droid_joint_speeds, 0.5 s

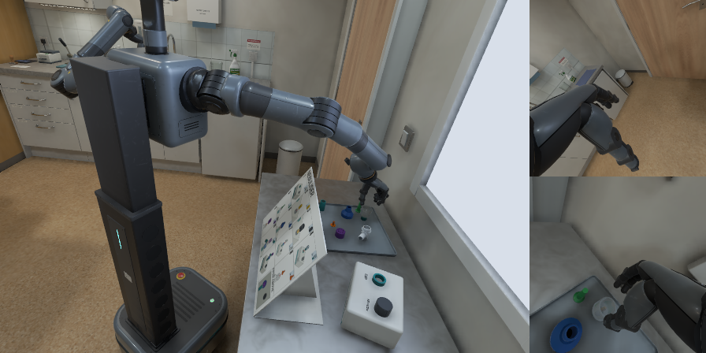R joints 44 82 -81 59 -98 24 -137, 546 -620 897, 0 -1 -100, 78 -63 1, 54, tips 17 12 124, 27 82 125, 6 82 124, -13 41 66. L joints -29 62 67 132 87 -96 11, 343 493 1264, 0 0 -100, -100 0 0, 96, tips 17 13 122, 29 -106 123, 6 -107 125, -18 -107 121. Torso joints 771. Base. Camera -500 -783 1526, 72 47 -50, 59 -81 8

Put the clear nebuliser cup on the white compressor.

[-0.07, -0.16, -0.02, -0.16, -0.02, -0.09, 0.02, 0.55, 0.000, 0.010, 0.000, 0.001, -0.012, 0.000, 0.000, -0.013, 0.000, 0.000, 0.000, 0.000, 0.00, 0.00, 0.00, 0.00, 0.00, 0.00, 0.00, 0.00, 0.000, 0.000, 0.000, 0.000, 0.000, 0.000, 0.000, 0.000, 0.000, 0.000, 0.000, 0.000, 0.000, 0.000, 0.000, 0.000]
